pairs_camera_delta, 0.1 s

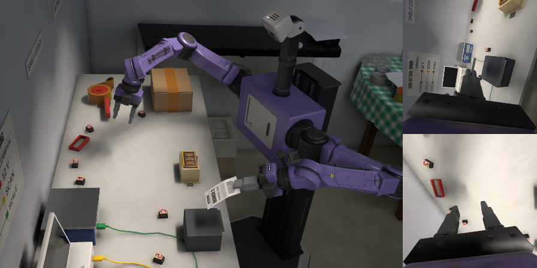R -295 -64 1730, -29 81 51, 95 31 4, 50. L 112 154 1371, -93 18 32, 34 75 57, 0. Base. Camera 1971, 7 -82 -57

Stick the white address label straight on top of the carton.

R: position x=+0 y=+0 z=+0 | L: position x=+0 y=+0 z=+0 | base forward=+0 left=+0 turn_left=+0.0
